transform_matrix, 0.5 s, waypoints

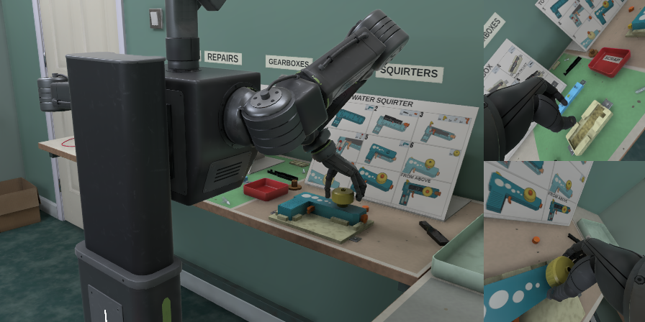R 458 -131 873, 0 0 -100, 57 -82 0, 62, tips 13 2 105, 17 77 106, 3 77 106, -10 77 102, -23 78 91. L 401 335 937, 0 0 -100, -97 26 0, 13, tips 13 -21 104, 13 -58 105, 6 -36 62, -9 -33 55, -18 -33 50. Base. Camera -602 -738 1323, 71 64 -29, 67 -74 -1
right matrix: 0.821 0.572 -0.003 0.458 0.571 -0.821 -0.004 -0.131 -0.005 0.002 -1.000 0.873; gripper: 0.062; thumb: 0.013 0.002 0.105; index: 0.017 0.077 0.106; middle: 0.003 0.077 0.106; ring: -0.010 0.077 0.102; little: -0.023 0.078 0.091
left matrix: -0.258 -0.966 -0.003 0.401 -0.966 0.258 0.002 0.335 -0.001 0.004 -1.000 0.937; gripper: 0.013; thumb: 0.013 -0.021 0.104; index: 0.013 -0.058 0.105; middle: 0.006 -0.036 0.062; ring: -0.009 -0.033 0.055; little: -0.018 -0.033 0.050
base: 0.000 0.000 0.000

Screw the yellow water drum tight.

right matrix: -0.092 0.996 -0.006 0.454 0.996 0.092 0.002 -0.130 0.003 -0.006 -1.000 0.874; index: 0.018 0.078 0.106
left matrix: -0.271 -0.962 0.001 0.401 -0.962 0.271 -0.001 0.335 0.000 -0.001 -1.000 0.937; middle: 0.005 -0.036 0.062; ring: -0.009 -0.034 0.055
